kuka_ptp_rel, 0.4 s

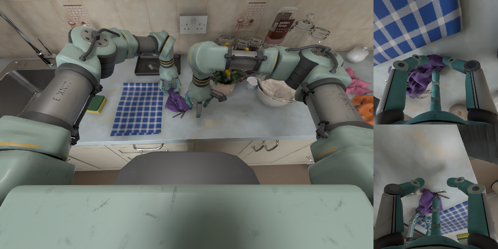R joints 83 21 -90 105 118 -109 1, 454 -50 1000, -1 0 -100, -46 89 0, 53, tips 0 -35 147, 30 17 147, -30 18 147. L joints 91 6 -123 50 -89 78 26, 630 84 938, 0 0 -100, 99 17 0, 34, tips 0 25 147, 22 -13 146, -21 -12 146. Torso joints 465. Base. Head 0 60. Camera 95 0 1484, 50 0 -87, 0 -100 0

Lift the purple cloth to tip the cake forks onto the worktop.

R: GRIP(53.9)
L: PTP_REL {A1 -0.81, A2 -0.07, A3 -0.03, A4 -0.44, A5 -0.14, A6 -0.60, A7 0.06}
L: GRIP(33.9)
